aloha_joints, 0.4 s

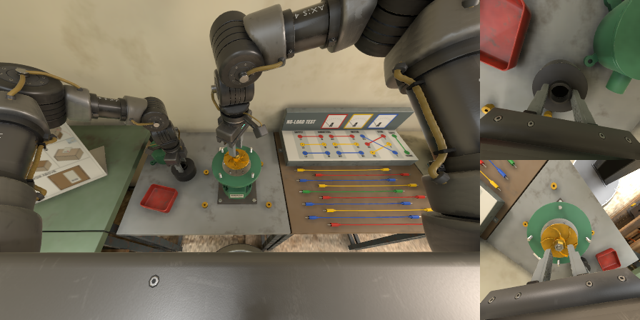R joints 114 -2 -104 103 -70 20 135, 443 13 274, 0 0 -100, -87 50 0, 30. L joints 94 30 -125 97 -56 0 66, 519 263 61, 0 0 -100, 100 0 0, 43. Torso joints 724. Base. Head 0 55. Camera 122 0 669, 57 0 -82, 0 -100 0
[1.641, 0.521, -2.188, 1.685, -0.984, -0.003, 1.148, 0.39, 1.995, -0.027, -1.817, 1.791, -1.222, 0.356, 2.350, 0.27, 0.724, 0.000, 0.000, 0.000, -0.001, 0.960]

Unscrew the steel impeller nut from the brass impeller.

[1.639, 0.523, -2.187, 1.686, -0.983, -0.004, 1.149, 0.30, 1.971, -0.028, -1.831, 1.791, -1.216, 0.331, 2.347, 0.27, 0.723, 0.000, 0.000, 0.000, -0.001, 0.960]
